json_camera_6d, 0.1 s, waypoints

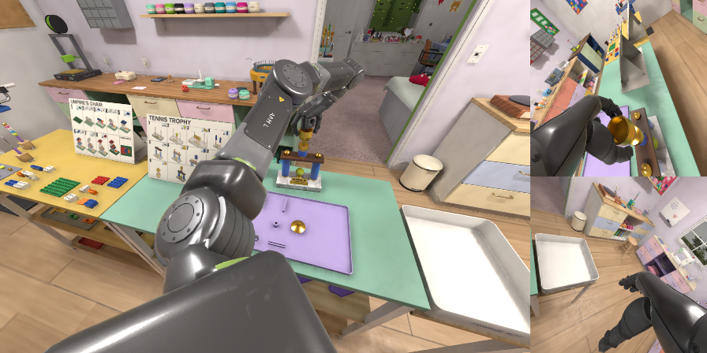R 507 225 89, 1 73 68, 91 -29 29, 96, tips 15 -12 123, 21 106 124, 4 106 125, -13 107 122, -28 104 102. L 156 -174 700, 1 73 68, 99 -10 9, 58, tips 15 -10 125, 23 -83 126, 6 -83 125, -10 -40 66, -21 -39 59. Base. Head 66 42. Camera 613, -1 -73 -68
{"right": {"position": [0.507, 0.225, 0.089], "rotation": [-0.411, -0.614, 0.674, 0.911, -0.288, 0.294], "gripper": 0.096, "thumb": [0.015, -0.012, 0.123], "index": [0.021, 0.106, 0.124], "middle": [0.004, 0.106, 0.125], "ring": [-0.013, 0.107, 0.122], "little": [-0.028, 0.104, 0.102]}, "left": {"position": [0.156, -0.174, 0.700], "rotation": [-0.137, -0.671, 0.729, 0.990, -0.100, 0.095], "gripper": 0.058, "thumb": [0.015, -0.010, 0.125], "index": [0.023, -0.083, 0.126], "middle": [0.006, -0.083, 0.125], "ring": [-0.010, -0.040, 0.066], "little": [-0.021, -0.039, 0.059]}, "base": [0.000, 0.000, 0.000], "head": [1.147, 0.738]}

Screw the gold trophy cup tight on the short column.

{"right": {"position": [0.507, 0.224, 0.090], "rotation": [-0.411, -0.614, 0.673, 0.911, -0.288, 0.294], "gripper": 0.096, "thumb": [0.015, -0.012, 0.123], "index": [0.021, 0.106, 0.124], "middle": [0.004, 0.106, 0.125], "ring": [-0.013, 0.107, 0.122], "little": [-0.028, 0.104, 0.102]}, "left": {"position": [0.157, -0.173, 0.700], "rotation": [-0.042, -0.676, 0.735, 0.999, -0.038, 0.023], "gripper": 0.049, "thumb": [0.015, -0.014, 0.125], "index": [0.023, -0.079, 0.126], "middle": [0.006, -0.079, 0.125], "ring": [-0.010, -0.040, 0.066], "little": [-0.021, -0.039, 0.059]}, "base": [0.000, 0.000, 0.000], "head": [1.146, 0.738]}
